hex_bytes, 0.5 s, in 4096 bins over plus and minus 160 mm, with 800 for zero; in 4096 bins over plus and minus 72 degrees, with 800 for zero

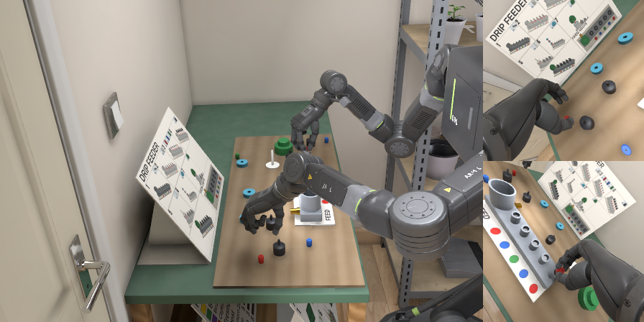R 156 744 1399, 0 100 0, -93 0 -37, 5, tips 16 34 124, 24 53 125, 6 56 125, -10 43 56, -22 42 51. L 9 754 1001, 0 100 1, 94 0 -33, 38, tips 15 -20 125, 24 -73 126, 6 -73 126, -10 -40 66, -21 -39 60. Base. Camera 843, -3 49 87, 100 7 0

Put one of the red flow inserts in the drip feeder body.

801801800800800800FFF7E77F58008008008008008008008068137FC8008008006CC7EE8957FE7F57EC9B1800800800800800800800800800800800800800800800800800800
